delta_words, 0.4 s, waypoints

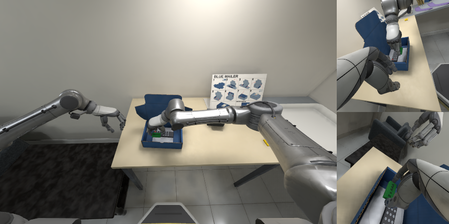R -74 569 377, -2 100 0, -100 -2 5, 32, tips 13 16 134, 16 79 135, 7 49 68, -11 47 60. L -273 487 358, 12 96 -23, -89 0 -46, 29, tips 15 -28 134, 25 -73 135, 7 -73 135, -11 -74 132. Base. Head 0 45. Camera 665, 0 71 70, 100 0 0

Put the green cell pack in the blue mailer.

R down 52 tipaway 0 close 15t499512499i502488498m500500500r500500500 L right 0t500500500i500500500m500500500 B500500500
